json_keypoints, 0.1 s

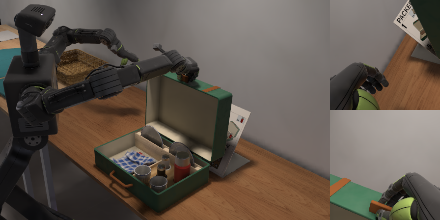R 614 -47 403, 0 52 -85, 81 50 30, 4, tips 15 38 124, 21 58 126, 3 56 125, -12 54 122, -27 53 109. L 445 320 274, 0 1 -100, -100 -1 0, 50, tips 15 -14 124, 21 -79 125, 4 -80 125, -13 -80 121, -28 -82 109. Base. Camera 238 -1502 1021, 18 87 -46, 98 -20 1
{"right": {"points": [614.8, -109.1, 505.2, 604.6, -52.9, 399.0, 624.1, -40.9, 406.2], "thumb": [15.2, 38.4, 124.3], "index": [20.5, 58.4, 125.7], "middle": [3.4, 56.4, 125.1], "ring": [-12.5, 54.4, 122.1], "little": [-27.4, 52.7, 109.1]}, "left": {"points": [444.9, 318.8, 394.1, 409.8, 319.6, 274.1, 480.0, 320.4, 274.1], "thumb": [14.9, -14.3, 124.3], "index": [21.3, -79.3, 125.4], "middle": [3.9, -79.7, 125.0], "ring": [-12.7, -80.1, 121.5], "little": [-27.8, -81.8, 109.4]}, "base": [0.0, 0.0, 0.000]}

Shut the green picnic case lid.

{"right": {"points": [556.1, -147.2, 499.6, 562.4, -79.3, 400.3, 577.6, -70.1, 409.6], "thumb": [16.2, 50.3, 120.7], "index": [20.7, 50.4, 123.0], "middle": [3.7, 53.1, 123.6], "ring": [-12.1, 52.1, 121.2], "little": [-27.0, 53.1, 109.1]}, "left": {"points": [444.1, 318.7, 394.8, 408.9, 319.6, 274.8, 479.6, 320.3, 274.9], "thumb": [14.9, -14.4, 124.4], "index": [21.5, -79.8, 124.9], "middle": [3.7, -79.8, 125.2], "little": [-27.5, -81.4, 109.2]}, "base": [-0.3, 0.0, 0.000]}
